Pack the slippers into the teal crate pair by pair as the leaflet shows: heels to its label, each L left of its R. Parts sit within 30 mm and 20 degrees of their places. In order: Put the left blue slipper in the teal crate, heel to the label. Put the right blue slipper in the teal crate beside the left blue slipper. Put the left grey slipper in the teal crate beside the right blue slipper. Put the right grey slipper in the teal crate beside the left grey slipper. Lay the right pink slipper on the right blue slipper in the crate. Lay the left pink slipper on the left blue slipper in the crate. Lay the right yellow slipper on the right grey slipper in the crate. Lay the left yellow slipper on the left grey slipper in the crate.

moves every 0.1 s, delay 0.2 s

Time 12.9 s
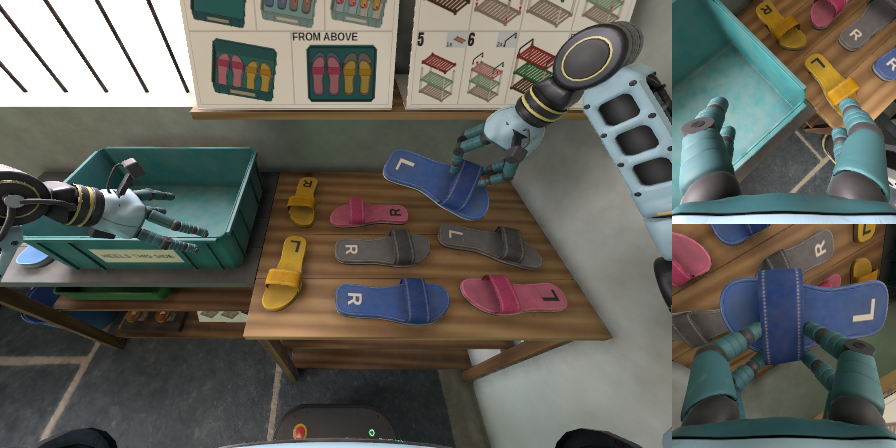C550 R563576351475595521414469540037t518474630i519526630m481527630r481474630e606563281 L420593333540579548573505432112t519566631i519434631m481434631r481566631e379585241 E500550

B500504501
B500511504
B501520506
B501528508
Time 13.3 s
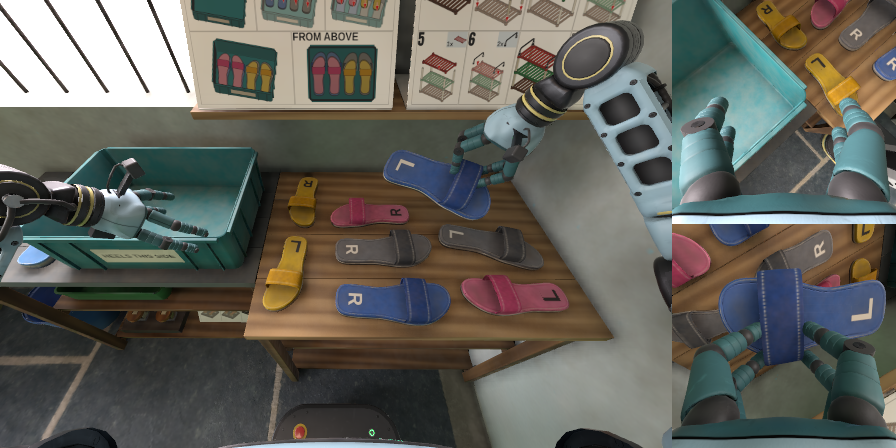C550 R563576351475595521414468540037t518474629i519526630m481527630r481475630e606563281 L419593333539579548573505432112t519566631i519434631m481434631r481566631e379585242 E500550

B501535510
Rt500512498i500485496m500483495r500512497 B501542513
Rt500512498m500484495r500509498 B502549515
Rt500506500i500493499m500492499 B502554516
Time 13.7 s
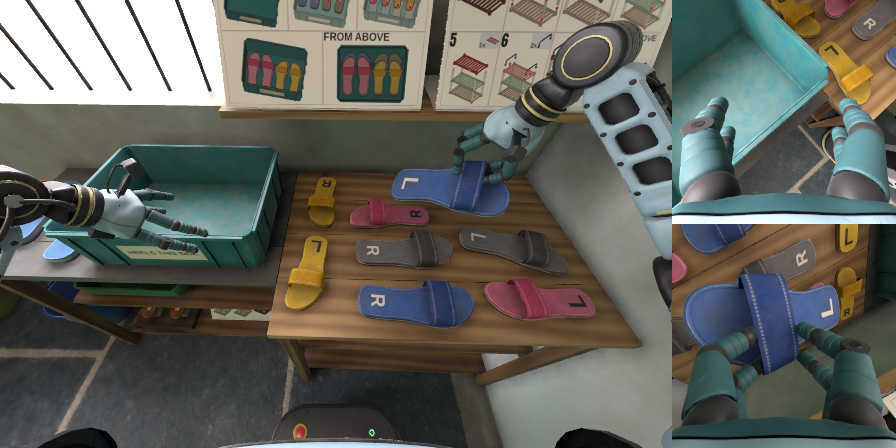C550 R563576351475595521414468540024t518478629i519518628m481521629r481482628e608563280 L419593333540579548573505432112t519566631i519434631m481434631r481566631e381585242 E500550

Rt500491504i500513505m500513505r500489504 B501559518
Ri500515505r500487504 B500498499
hold
Rt500496500
